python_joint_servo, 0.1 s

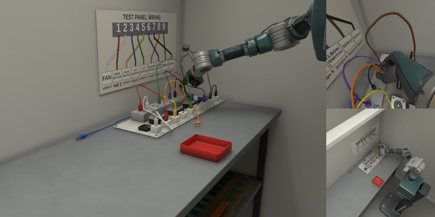R joints 59 49 -80 71 14 -64 155, 701 -419 100, 71 -1 -71, -1 -100 1, 3, tips 15 35 124, 15 61 125, 7 45 63, -10 43 56, -22 42 51. Torso joints 780. Base. Camera 13 854 399, 51 -81 -28, -85 -53 1
arm.servo_j([1.028, 0.849, -1.388, 1.237, 0.246, -1.114, 2.700])
arm.gripper.move(0.003)
arm.move_thumb(0.015, 0.035, 0.124)
arm.move_index(0.015, 0.061, 0.125)
arm.move_middle(0.007, 0.045, 0.063)
arm.move_ring(-0.010, 0.043, 0.056)
arm.move_little(-0.022, 0.042, 0.051)
torso.move(0.780)
base.move(0.000, 0.000, 0.000)

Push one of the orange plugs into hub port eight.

arm.servo_j([1.020, 0.803, -1.399, 1.146, 0.232, -1.067, 2.709])
arm.gripper.move(0.000)
arm.move_thumb(0.016, 0.047, 0.120)
arm.move_index(0.017, 0.049, 0.121)
arm.move_middle(0.006, 0.045, 0.063)
arm.move_little(-0.021, 0.041, 0.051)
